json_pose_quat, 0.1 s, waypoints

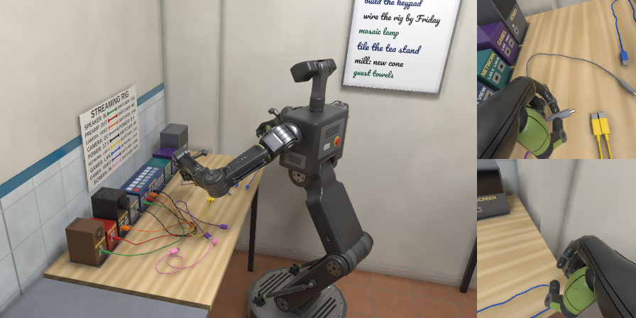R 469 -207 957, 13 46 -88, 95 -31 -2, 11, tips 17 29 106, 17 65 108, 6 44 74, -10 41 66, -21 39 59. L 442 303 874, -28 -18 -94, -78 61 12, 1, tips 18 -34 106, 20 -55 108, 7 -45 62, -10 -43 55, -22 -42 51. Base. Camera -831 1526 1826, 58 -70 -42, -76 -65 4
{"right": {"position": [0.469, -0.207, 0.957], "rotation": [0.150, -0.787, -0.567, -0.193], "gripper": 0.011, "thumb": [0.017, 0.029, 0.106], "index": [0.017, 0.065, 0.108], "middle": [0.006, 0.044, 0.074], "ring": [-0.010, 0.041, 0.066], "little": [-0.021, 0.039, 0.059]}, "left": {"position": [0.442, 0.303, 0.874], "rotation": [0.167, 0.442, -0.881, 0.017], "gripper": 0.001, "thumb": [0.018, -0.034, 0.106], "index": [0.020, -0.055, 0.108], "middle": [0.007, -0.045, 0.062], "ring": [-0.010, -0.043, 0.055], "little": [-0.022, -0.042, 0.051]}, "base": [0.000, 0.000, 0.000]}

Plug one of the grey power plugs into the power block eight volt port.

{"right": {"position": [0.469, -0.208, 0.957], "rotation": [0.152, -0.783, -0.572, -0.193], "index": [0.017, 0.066, 0.107], "middle": [0.006, 0.044, 0.073], "little": [-0.022, 0.039, 0.060]}, "left": {"position": [0.439, 0.329, 0.878], "rotation": [0.170, 0.542, -0.822, 0.024], "gripper": 0.000, "thumb": [0.019, -0.042, 0.102], "index": [0.020, -0.047, 0.103]}, "base": [0.000, 0.000, -0.001]}
